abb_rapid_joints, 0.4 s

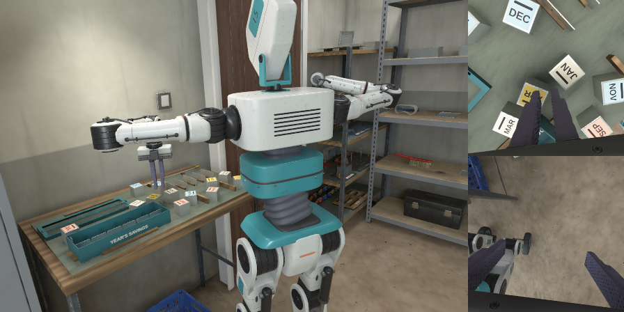R joints 104 84 -81 135 -73 105 -127, 288 -330 219, 0 0 -100, 0 -100 0, 128. L joints 100 86 -104 121 88 -87 21, 344 396 100, -1 1 -100, -24 -97 -1, 17. Torso joints 405. Base. Camera -864 523 566, 89 -34 -29, -37 -93 -6
T_ROB_R: MoveAbsJ [104.0,84.4,-81.2,134.6,-72.7,104.9,-127.3], vmax, fine, tool0;
T_ROB_R: g_MoveTo 128.0;
T_ROB_L: MoveAbsJ [99.7,86.2,-104.1,121.3,88.1,-86.6,21.3], vmax, fine, tool0;
T_ROB_L: g_MoveTo 16.8;
Set_torso [404.7];
Set_base [0.0,0.0,0.0];

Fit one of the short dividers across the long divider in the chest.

T_ROB_R: MoveAbsJ [104.0,84.4,-81.2,134.7,-72.6,104.9,-127.2], vmax, fine, tool0;
T_ROB_L: MoveAbsJ [99.7,63.7,-106.6,105.0,92.4,-81.2,60.6], vmax, fine, tool0;
